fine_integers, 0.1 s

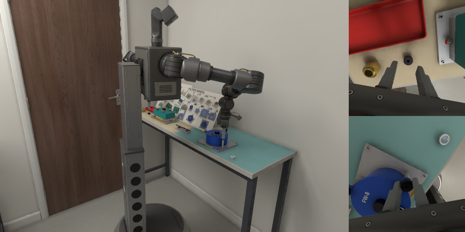R 428 -160 91, 0 0 -100, -54 -84 0, 24. L 167 701 67, 0 1 -100, -15 -99 -1, 39. Base. Camera -313 -1297 639, 33 89 -30, 94 -34 1
42787,-16019,9112,30150,-8798,-43,2404,16682,70124,6663,-31252,2355,-7,3945,0,0,0

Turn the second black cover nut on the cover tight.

42740,-15867,9106,27730,-14755,-45,1282,16639,70157,6636,-31255,2353,-14,3945,15,0,1
